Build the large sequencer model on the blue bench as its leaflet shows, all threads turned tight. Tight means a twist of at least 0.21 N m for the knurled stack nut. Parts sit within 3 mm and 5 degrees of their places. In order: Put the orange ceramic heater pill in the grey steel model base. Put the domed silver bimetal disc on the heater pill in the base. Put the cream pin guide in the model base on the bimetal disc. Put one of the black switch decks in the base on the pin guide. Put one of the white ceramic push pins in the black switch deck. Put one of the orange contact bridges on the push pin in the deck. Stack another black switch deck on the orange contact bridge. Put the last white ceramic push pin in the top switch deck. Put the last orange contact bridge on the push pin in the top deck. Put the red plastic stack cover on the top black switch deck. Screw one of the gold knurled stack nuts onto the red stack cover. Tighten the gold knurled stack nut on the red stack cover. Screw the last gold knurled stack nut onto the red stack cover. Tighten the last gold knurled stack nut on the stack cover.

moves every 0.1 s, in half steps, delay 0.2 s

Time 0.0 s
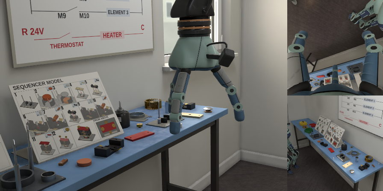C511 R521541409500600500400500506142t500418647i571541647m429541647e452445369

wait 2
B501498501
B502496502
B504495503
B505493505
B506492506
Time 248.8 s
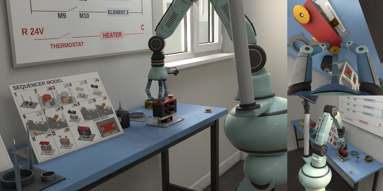C511 R512579640500600500496500400033t500475646i521512647m479513646e569450631

R500500500500382500500
R500500500501384501500
R500500500501392501500
R500500500500432500500
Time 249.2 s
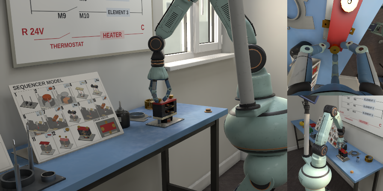C511 R512579640500600500576500435033t500475646i521512647m479513646e569450631

hold
hold
hold
Rt500505500i495497500m503498501
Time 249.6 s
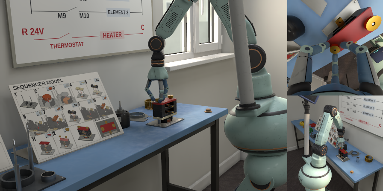C511 R512579640500600500595500470033t500475646i521512647m479512646e569450631

R500500500500502500500
R500500500500504500500t500505500i495497500m504498500
R500500500500506500500t500499500i495497500m505497500
R500500500500514500500t500499500i499499500m505497500
R500500500500528500500t500501500i498499499m501499500
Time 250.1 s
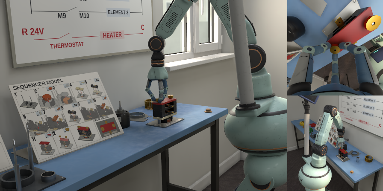C511 R512579640500600500595500468025t500479647i517510647m482511647e569450631

R500500500500562500500t500507498i492496496m506496496
R500500500500594500500t500511496i486493493m511493493
R500500500500606500500t500508496i488494494m510493494
R499500499500610500500t500509496i487494494m512493494
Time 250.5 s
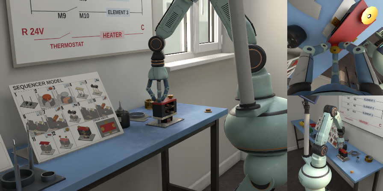C511 R512579640500600500578500438022t500480647i517508647m484510647e569450631

R499500499500610500500t500509496i485494493m513491493
R499498501500610500500t500511495i483493491m514490492
R499500501500610500500t500512495i482492490m516489491
R500500500500610500500
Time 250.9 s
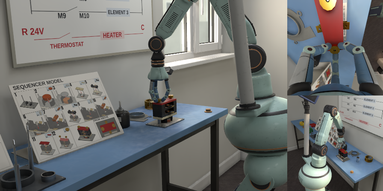C511 R512579640500600500507500400021t500481646i516507647m484510646e569451631

R500498500500610500500
R499500501500610500500i482493491
R500500503500610500500
R501498501499608501500
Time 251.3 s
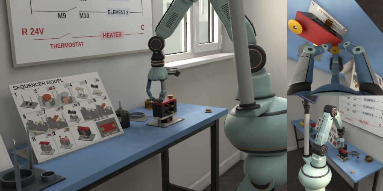C511 R512579640500600500431500428021t500481646i516507646m484510646e569451631

R501500501499610501500
R501500501500612500500
R501500501499612499500
R501500501499612499500
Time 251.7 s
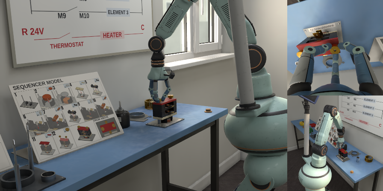C511 R512579640500600500400500501021t500482646i516508647m484511646e569451631

R501500501500608500500i481493490
R501500501500608500500
R501500501500612500500
R503500500500610500500
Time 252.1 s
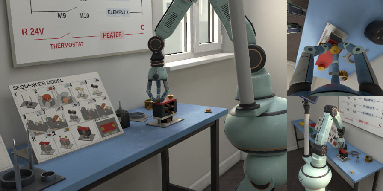C511 R512579640500600500434500575021t500482646i516508647m484511646e569451631

R503500500500610500500
R503500500500610500500
R503500500500610500500
R503500500500612500500
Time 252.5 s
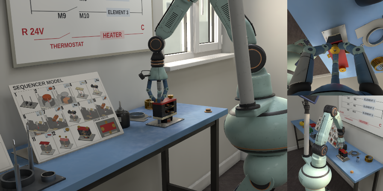C511 R512579640500600500510500599021t500481646i516508647m484510646e569451631

R503500500500610500500
R503500500500610500500
R501500499500612500500i480494490
R501500499500604500500
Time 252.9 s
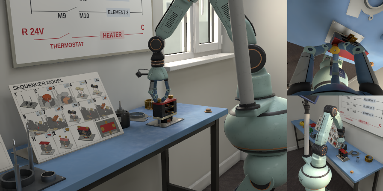C511 R512579640500600500581500559021t500481646i516508647m484510646e569451631

R501500499500564500500
Rm515490491
hold
hold
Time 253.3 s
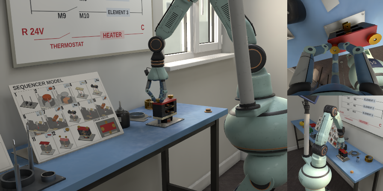C511 R512579640500600500600500503021t500481646i516508647m484510646e569451631

R501500499500494500500t500506497i490497495m508495496
R501500499500486500500t500499500i500499500m501500500
R501500499500474500500t500498500i502501500m498501500
R501500499500460500500t500496500i503502500m497502500
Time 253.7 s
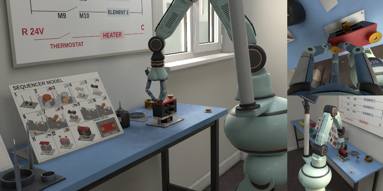C511 R512579640500600500600500505022t500481646i516509647m484510647e569451631

R501500499500428500500t500496500i503502500m497502500
R500500500500398500500
R500500500500386500500t500499500i503502500m498501500
R500500500500384500500
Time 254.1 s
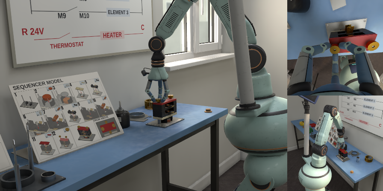C511 R512579640500600500589500546030t500476646i519510647m480512647e569450631

R500500500500382500500
R500500500500384500500m499500500
R500500500500384500500
R500500500501382499500
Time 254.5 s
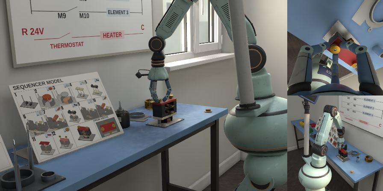C511 R512579640499600500521500598033t500476646i521512647m479513647e569450631

R500500500501382499500
R500500500500384500500
R500500500500384500500
R500500500500384500500
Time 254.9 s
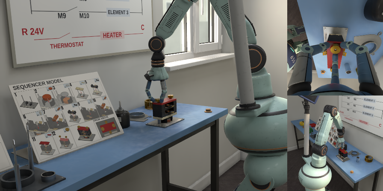C511 R512579640500600500437500578033t500476646i522512647m479513647e569450631

R500500500500382500500
R499500501500382500500
R500500500501384499500
R500500500501382499500
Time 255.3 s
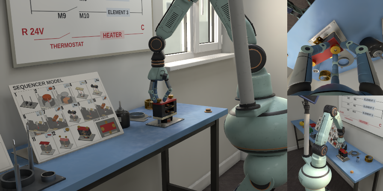C511 R512579640499600500400499502033t500476646i522512647m478513647e569450631

R499500499500384500500
R500500500500384500500
R500500500500382500500
R500500500500382500500
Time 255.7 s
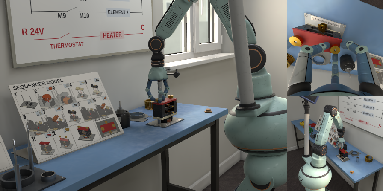C511 R512579640500600500436500423033t500476646i522512647m478513647e569451631

R500500500500382500500
R500500500500384500500
R500500500500384500500
R500500500501384501500
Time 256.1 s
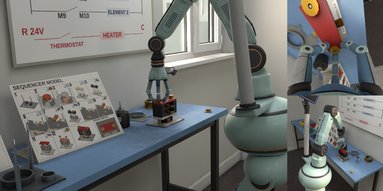C511 R512579640500600500519500402033t500476646i522512647m478513647e569451631

R500500500501384501500
R500500500500392500500
R500500500500432500500
hold
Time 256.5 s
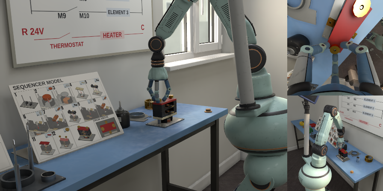C511 R512579640500600500587500451033t500476646i522512647m478513647e569451631

hold
hold
Rt500504500i495498500m504497500
R500500500500502500500
R500500500500504500500t500504500i495497500m505497500
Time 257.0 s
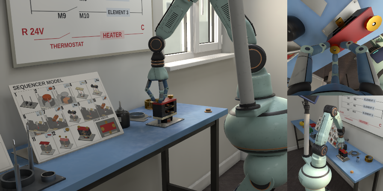C511 R512579640500600500595500470033t500476646i521512647m479513647e569451631

R500500500500506500500t500504500i495497500m505497500
R500500500500514500500t500499500i495497500m501500500
R500500500500528500500t500503498i495497497m505497497
R500500500500560500500t500508496i489494494m511493494
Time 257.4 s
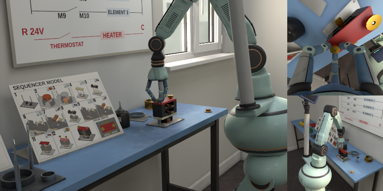C511 R512579640500600500594500466024t500479647i517510648m483510648e569451631

R500500500500592500500t500510496i488494493m512492493
R500500500500606500500t500510496i488494493
R500500500500608500500t500511496i486493493m513491493
R500498500500608500500t500512495i485492492m515490492
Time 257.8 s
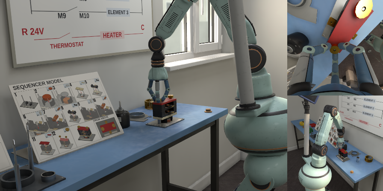C511 R512579640500600500565500424022t500480646i516508647m483510646e569451631

R500498500500608500500i484492491m516490491
R501498501500608500500
R501498501500608500500
R501498501499608499500
